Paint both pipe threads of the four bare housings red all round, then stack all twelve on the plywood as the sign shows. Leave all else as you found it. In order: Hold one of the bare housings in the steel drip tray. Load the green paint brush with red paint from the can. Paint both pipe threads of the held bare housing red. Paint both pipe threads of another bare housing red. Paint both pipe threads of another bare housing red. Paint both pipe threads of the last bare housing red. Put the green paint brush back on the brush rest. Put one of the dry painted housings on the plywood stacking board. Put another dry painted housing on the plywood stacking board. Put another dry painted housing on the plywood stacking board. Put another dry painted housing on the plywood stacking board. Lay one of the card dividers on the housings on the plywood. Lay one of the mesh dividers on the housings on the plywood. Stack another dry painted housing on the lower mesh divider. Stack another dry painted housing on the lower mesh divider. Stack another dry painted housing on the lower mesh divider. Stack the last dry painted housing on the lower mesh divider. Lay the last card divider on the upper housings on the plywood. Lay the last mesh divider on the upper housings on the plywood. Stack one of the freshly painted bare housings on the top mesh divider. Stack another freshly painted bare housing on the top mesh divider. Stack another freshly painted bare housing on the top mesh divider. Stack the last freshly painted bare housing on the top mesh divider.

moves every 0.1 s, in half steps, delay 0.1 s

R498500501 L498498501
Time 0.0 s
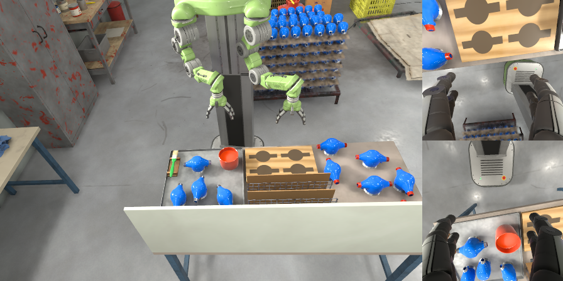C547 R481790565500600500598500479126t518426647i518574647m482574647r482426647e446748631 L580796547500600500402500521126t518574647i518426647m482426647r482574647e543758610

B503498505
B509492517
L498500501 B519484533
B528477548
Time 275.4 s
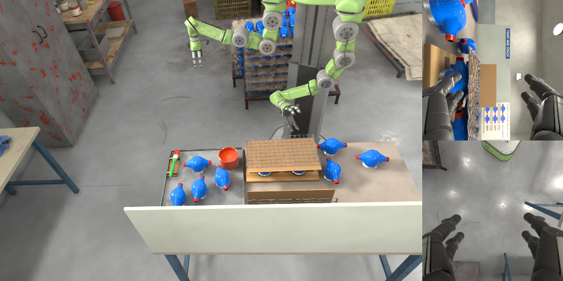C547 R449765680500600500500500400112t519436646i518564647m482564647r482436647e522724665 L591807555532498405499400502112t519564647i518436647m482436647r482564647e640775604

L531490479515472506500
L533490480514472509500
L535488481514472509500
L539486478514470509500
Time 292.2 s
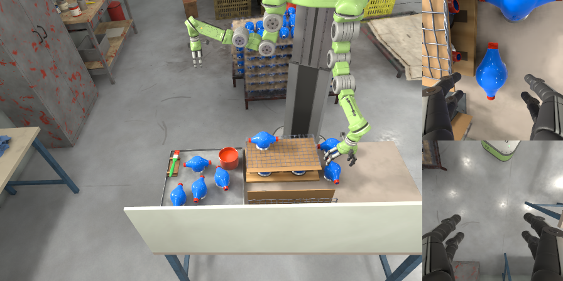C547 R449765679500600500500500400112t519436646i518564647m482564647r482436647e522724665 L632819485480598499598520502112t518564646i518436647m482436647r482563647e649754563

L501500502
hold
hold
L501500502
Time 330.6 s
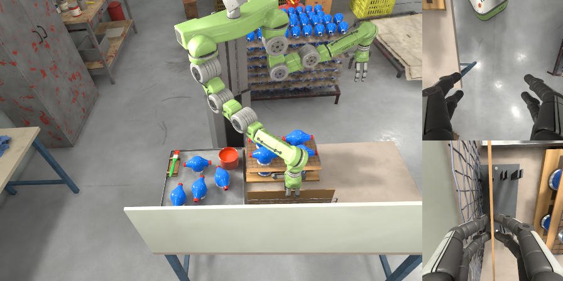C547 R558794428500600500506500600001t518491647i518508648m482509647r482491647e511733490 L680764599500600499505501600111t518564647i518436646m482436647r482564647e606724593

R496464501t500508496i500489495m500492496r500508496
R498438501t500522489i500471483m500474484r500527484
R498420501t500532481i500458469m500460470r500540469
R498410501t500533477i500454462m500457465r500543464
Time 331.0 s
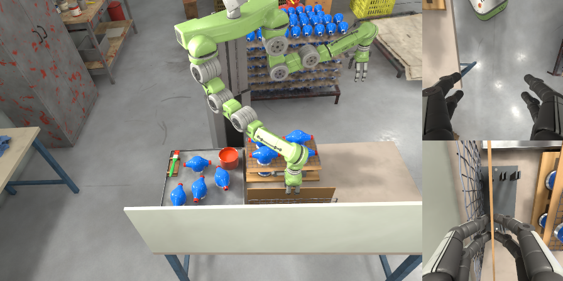C547 R558783428500600500506500600000t518493646i518507646m482507646r482493646e511728490 L680764599500600499505501600111t518564647i518436646m482436647r482564647e606724593

R497414502500500500500r500542466
R496426508496500501500m500458466
R496438515490500500500t500532478
R499440528481500502500
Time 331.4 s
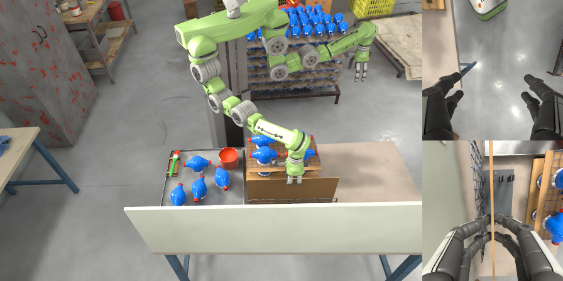C547 R558769429500600498506502600000t518494646i518507646m482507645r482494645e511722492 L680764599500600499505501600111t518564647i518436646m482436647r482564647e606724593

R500436543474500502500
R500434556467500503500
R500434563464500502500
R499438568464500502500
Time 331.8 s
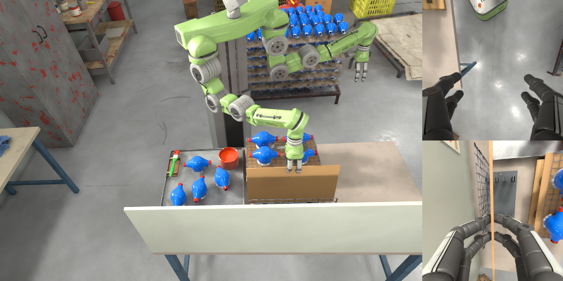C547 R558754439499597474505526596000t518494646i518507646m482507645r482494645e509725506 L680764599500600499505501600111t518564647i518436646m482436647r482564647e606724593

R500446570464500502500
R500458570467500503500
R501468567472500503500
R501482557481500502500
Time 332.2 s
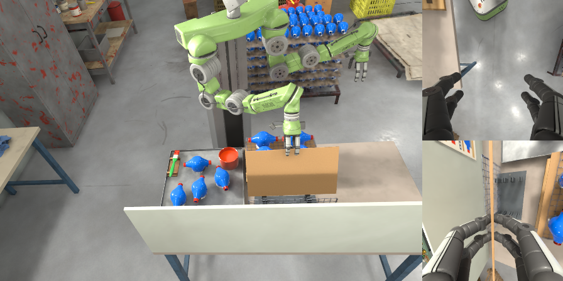C547 R558745451498589454505546588000t518494646i518507646m482507645r482494645e505729521 L680764599500600499505501600111t518564647i518436646m482436647r482564647e606724593

R499494541488500501500
R499500521
hold
Ri500454462m500459467r500541468
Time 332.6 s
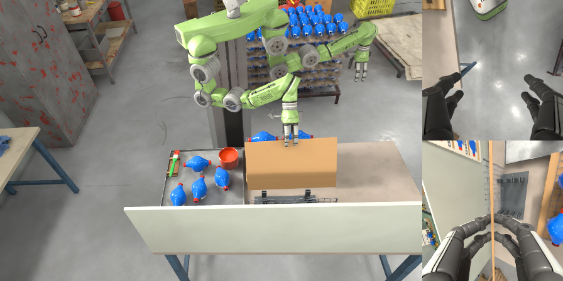C547 R559743458498585447505553585000t518494646i518507646m482507645r482494645e504730525 L679764599500600499505501600111t518564647i518436646m482436647r482564647e606724593

hold
R497498502 B499500501
B493502506
B480506516
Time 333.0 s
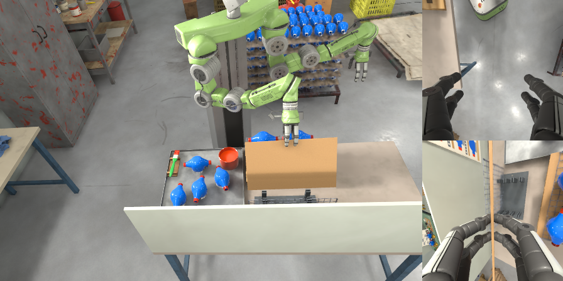C547 R559743458498585448504552585000t518494646i518507646m482506645r482493645e504730526 L679764600500600499505501600111t518564647i518436646m482436647r482564647e606724595

B465511528
B453514538
B445516544
B441517547
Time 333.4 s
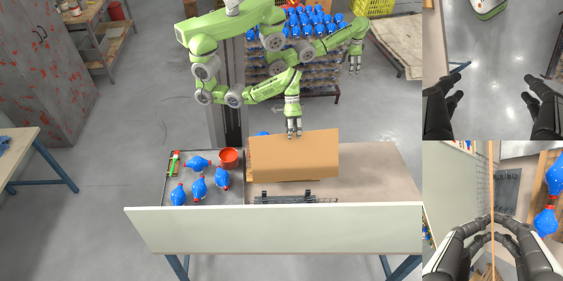C547 R567744478502585448497552585000t518494646i518507646m482506645r482493645e505730544 L674764630500600500496500600111t518564647i518436646m482436647r482564647e600724623

B442517547
B447516543
B456513536
Rt500532477i500454461m500459468 B468509526
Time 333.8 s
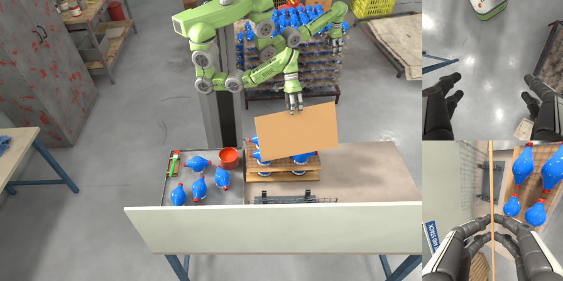C547 R575743516510585448485553584000t518494646i518507646m482506645r482493645e506730567 L660764681500600499482501598111t518564647i518436646m482436647r482564647e590724657

B483505514
hold
hold
hold
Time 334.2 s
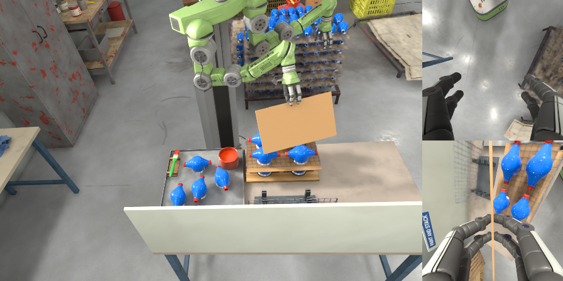C547 R575743522511585448483553583000t518494646i518507646m482506645r482493645e506730571 L656764689500600499480501598111t518564647i518436646m482436647r482564647e587724663

hold
hold
hold
hold
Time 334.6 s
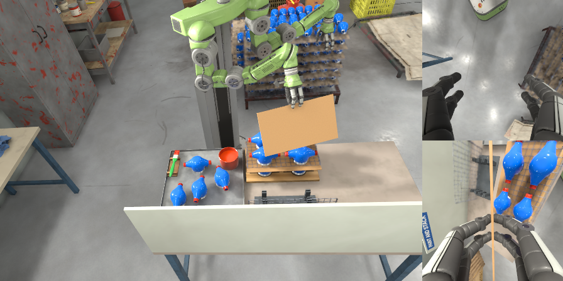C547 R577744520511585449483552583000t518494646i518507646m482506645r482493645e506730571 L657764688500600499480501598111t518564647i518436646m482436647r482564647e588724664

hold
hold
Ri500454460r500541469
R497500500
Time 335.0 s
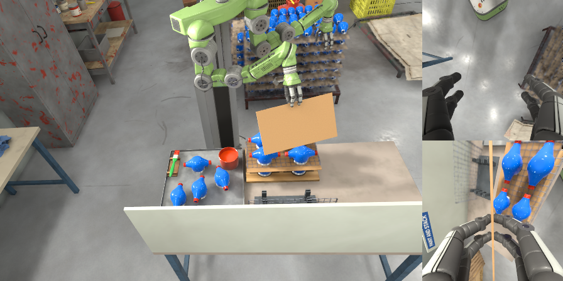C547 R576744521511585449483552583000t518494646i518507646m482506645r482493645e506730571 L657764688500600499480501598111t518564647i518436646m482436647r482564647e588724663

R494502505493502498500
R490508510486504498500
R486522515478506497500
R482534516471508495500
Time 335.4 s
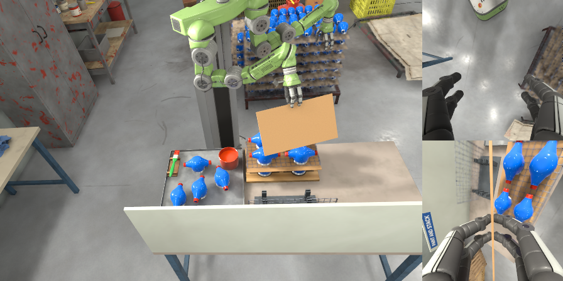C547 R576745522510582443485558580000t518494646i518507646m482506645r482493645e503734574 L657764688500600499480501598111t518564647i518436646m482436647r482564647e587724664

R481546517465508494500
R480550520461510495500
R479554521461510495500
R479558521461510495500
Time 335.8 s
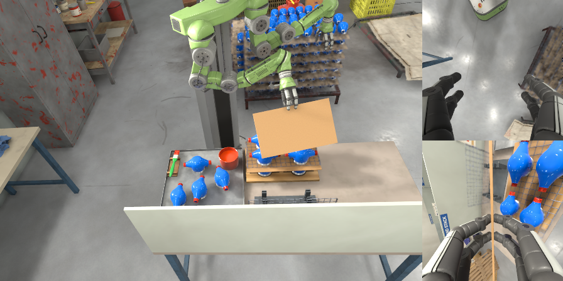C547 R572755526509561421493579561000t518494646i518507646m482506645r482493645e495747580 L657764688500600499480501598111t518564647i518436646m482436647r482564647e588724663

R479562521460510497500
R480564520460510497500
R480566520460510497500m500459469r500540470
R480568520460510497500
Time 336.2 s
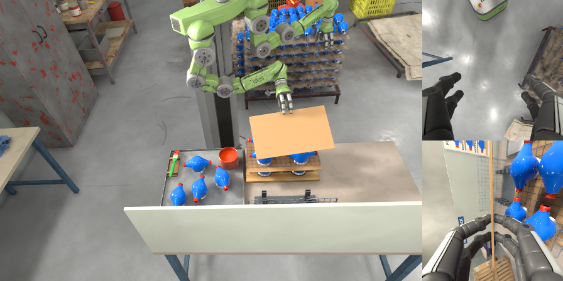C547 R568766529505540408498592540000t518494646i518507646m482506645r482493645e489756583 L657764688500600499480501598111t518564647i518436646m482436647r482564647e588724663

R480572520462510499500
R481576517463510501500
R482572513466508501500
R487566510473506501500
